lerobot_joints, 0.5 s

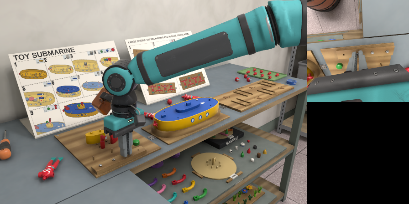R joints -19 9 102 0 68 29, 695 215 26, 0 0 -100, 18 98 0, 7. Base. Camera 255 755 460, 50 -78 -38, -84 -54 -1
{"j1.pos": -18.8, "j2.pos": 9.3, "j3.pos": 102.4, "j4.pos": -0.3, "j5.pos": 68.1, "j6.pos": 29.2, "grip.pos": 7, "forward.pos": 0.0, "left.pos": 0.0, "turn_left.pos": 0.0}

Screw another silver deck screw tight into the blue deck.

{"j1.pos": -17.7, "j2.pos": 7.6, "j3.pos": 100.4, "j4.pos": -0.3, "j5.pos": 71.9, "j6.pos": 17.3, "grip.pos": 0, "forward.pos": -0.1, "left.pos": 0.1, "turn_left.pos": 0.0}
